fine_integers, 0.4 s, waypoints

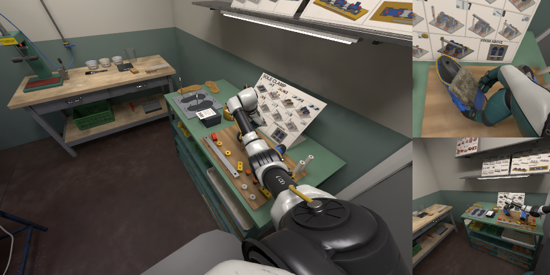R 506 -572 116, 33 9 -94, -48 -84 -25, 44, tips 16 15 125, 23 75 126, 6 72 125, -10 43 56, -22 42 51. Base. Head -30 45. Camera 65 -46 670, 61 -35 -71, -50 -87 0
50601,-57163,11630,-28167,7903,-4392,4355,1569,1480,12454,2299,7455,12586,576,7215,12483,-1011,4306,5578,-2205,4201,5096,0,0,0,-5242,7845

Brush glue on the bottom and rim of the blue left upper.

48655,-56607,10872,-29970,-787,-2369,2854,1845,4600,11736,2138,5703,12164,550,6018,12082,-1041,4245,5595,-2152,4162,5096,-11,6,2,-5223,7844
